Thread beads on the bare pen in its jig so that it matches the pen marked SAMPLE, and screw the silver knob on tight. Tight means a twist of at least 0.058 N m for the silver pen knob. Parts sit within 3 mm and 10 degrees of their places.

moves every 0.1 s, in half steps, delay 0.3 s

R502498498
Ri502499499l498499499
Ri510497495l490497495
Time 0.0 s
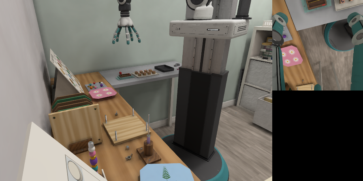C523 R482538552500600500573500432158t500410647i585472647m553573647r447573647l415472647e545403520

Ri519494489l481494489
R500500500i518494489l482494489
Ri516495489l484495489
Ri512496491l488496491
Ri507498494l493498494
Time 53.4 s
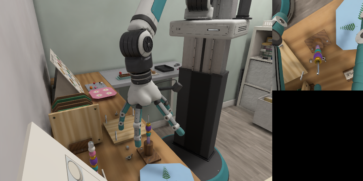C523 R508582366513599501415512448158t500410646i609465633m552572647r448573647l388464630e539451430

R491424523500496500500t500505500m494491500r506491500
R472454559500488502500t500504500m494491500r506491500
R458486589498482502500t500504500m494491500r507491500
R452506600497480504500t500505500m494491500r507491500
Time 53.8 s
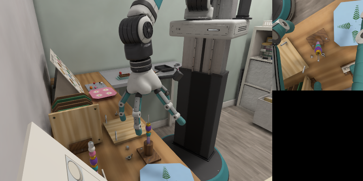C523 R508570366513599501415512448139t500425647i609465633m546564647r454564647l387464629e540443433

R450516602497480504500t500506500m493491500r507491500
R450518602497480504500t500507500m493491500r507491500
R449518604497480504500t500508500m493491500r507491500
R451518604499480504500t500508500m493491500r507490500
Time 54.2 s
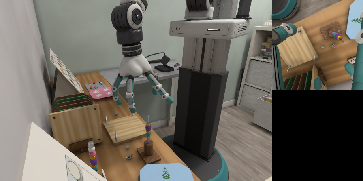C523 R499566383511599500422509438118t500431647i609465633m539553647r462553647l387464629e537433442

R451516604499480506500t500508500m493491500r507490500
R450516602497480506500t500508500m493490500r507490500
R450518602499480504500t500509500m493490500r507490500
R449518604499480504500t500510500m493490500r507490500
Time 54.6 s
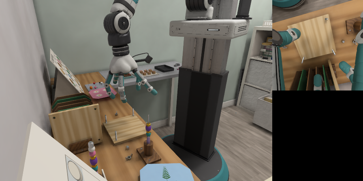C523 R488570405509600500433506426094t500440647i609465633m531543647r470543647l387464629e530430451

R451518604499480506500t500511500m493490500r507490500
R452518602499480506500t500511500m493490500r507490500
R452518602499480504500t500511500m493490500r507490500
R452516602499480506500t500511500m493490500r507490500
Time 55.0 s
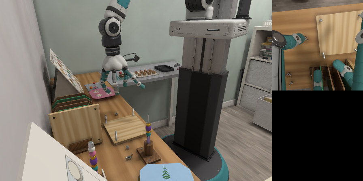C523 R477575428506600499445502417069t500451647i609465633m523532647r478531647l387464629e522429462

R450516602499480506500t500511499m496495499r504495499
R452518602501480506500t500511500m496495499r504495499
R452518602501480506500t500511500m497497499
R452518602501480504500t500507500m499499500r501499500
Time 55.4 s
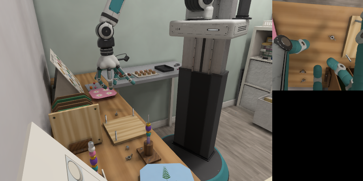C523 R465579451502600498459499409041t500464647i609465633m515521647r486520647l387464629e515430474

R450516602501480504500t500503498i503499497m497495498r503496498l502500502
R452516600501480506500t500501500i504499496m500499500r500499500l500499500
R452518600501480506500t500504500m500499500l500499500
R452518600501480506500t500503499i503499497m499499499r501499499l501500501
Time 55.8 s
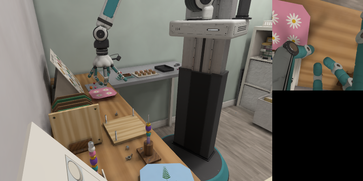C523 R454583474499600498474498403025t500477647i609465633m511516647r489516647l387464629e508435486

R454518603501480506500t500507496i500499500m496495497r504495497l503502503
R454516603501480506500t500501501i504498496m500501501r500501501l500501500
R455520595501482504500t500501500i504499497m499500500r500499500
R458528585501484504500t500503499i501500499m499498499r501498499l502501502
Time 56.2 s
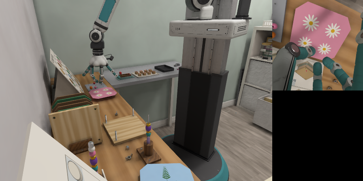C523 R442588496496600498490497401021t500480646i609465633m511514646r490514646l387463629e503441499

R471534565501486504500t500499501i502499498m502502501r498502501l499499499
R487534535i502499498
R496524512502498502500m502503502l498499498
hold
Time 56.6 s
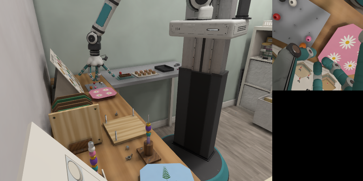C523 R431593517493600497504497400016t500483645i611464631m509513645r491512645l388464630e499451512

hold
hold
hold
hold
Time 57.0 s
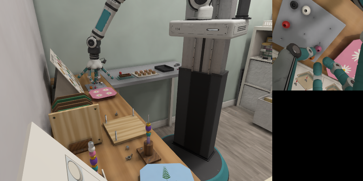C523 R429599522492600497508498400021t500481647i613463629m511515647r489515647l388463629e498457514

R504498499
hold
R504498499
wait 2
R502510500
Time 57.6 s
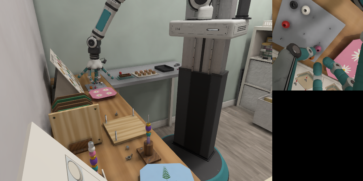C523 R429599522492600497508498400021t500481647i613463629m511515647r489515647l387463629e498457514

R502524498
R500530498
R498530500
R500526500
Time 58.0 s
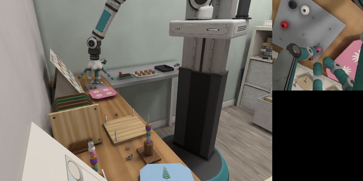C523 R429601522492600497508498400021t500481647i613463629m511515647r489515647l387463629e497458514

R502518500
R502508500500500502500
hold
hold
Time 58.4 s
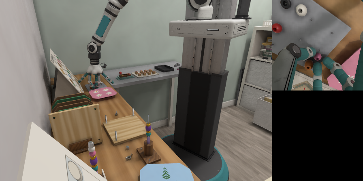C523 R429607522492600497508498400021t500481647i613463629m511515647r489515647l387463629e496464514

hold
Rt500504500m498497500r502497500
Rt500505500m497496500r503496500
Rt500505500m497496500
Rt500503498i499500501m498497498r502497498l501501501
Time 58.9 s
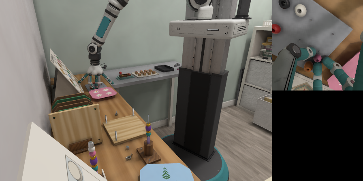C523 R429608522492600497508498400021t500481647i613463629m511515647r489515647l387463629e496465514

R502498500t500503498i497501502m498497498r502498498l503501502
Ri496501503r502497499l504501503
R502488498i496501503l506502505
R502470498i495502504m499499500l504501503
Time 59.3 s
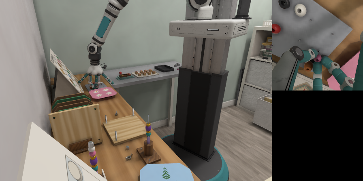C523 R429608522492600497508498400013t500486646i612463629m508512646r491512646l388464630e496465514

R510456485500502500500l504501503
R524450459500504500500r501497498l503501503
R537454432500506500500i498501502
R546464411500508500500
